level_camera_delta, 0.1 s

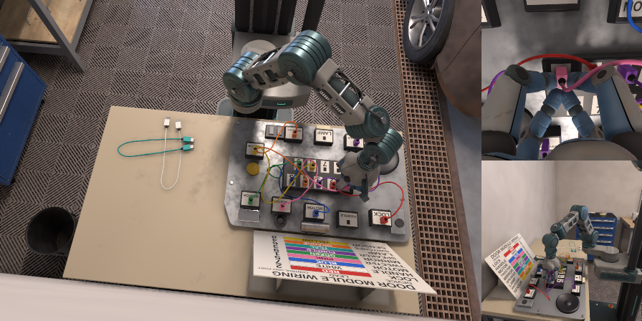R 351 999 341, -2 100 0, -61 -1 79, 8, tips 0 -18 156, 18 0 156, 0 9 152, -9 0 152. Base. Camera 1074, 1 93 38, 100 -1 0

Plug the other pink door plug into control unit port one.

R500510500501500500492t500520489i468500480m500479485r521500485 B500500500
